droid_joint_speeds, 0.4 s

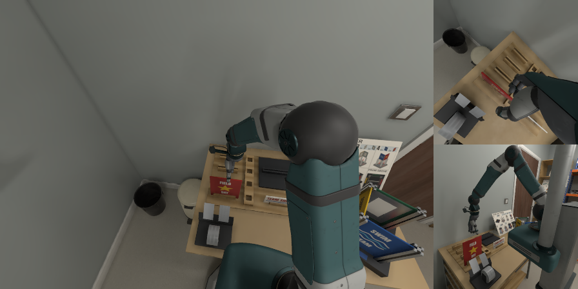R joints -35 29 113 39 26, 390 264 260, -60 -10 -79, 78 12 -61, 23, tips 15 34 124, 23 71 91, 5 74 97. Torso joints 789. Base. Head 18 50. Camera 13 198 937, 61 20 -77, 30 -95 0

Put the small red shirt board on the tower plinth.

[-0.04, 0.13, -0.05, -0.08, 0.03, 0.76, 0.000, 0.000, 0.000, 0.000, 0.000, 0.000, 0.000, 0.000, 0.000, 0.000, 0.000, 0.000, 0.000, 0.00, 0.00]
